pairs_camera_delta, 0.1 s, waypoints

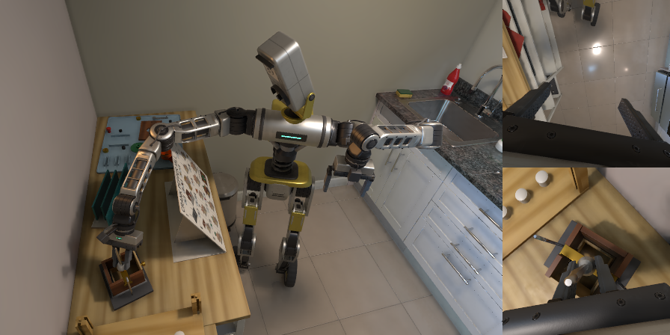R -424 315 1040, -17 95 26, -97 -20 10, 28. L 300 72 1026, -8 75 65, 99 13 -2, 110. Base. Camera 1047, 8 -75 -66

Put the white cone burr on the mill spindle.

R: position x=+0 y=+1 z=+1 rotation rx=+0.1 ry=+0.0 rz=+0.0 grip=+12 | L: position x=+0 y=+0 z=+0 | base forward=+0 left=+0 turn_left=+0.0
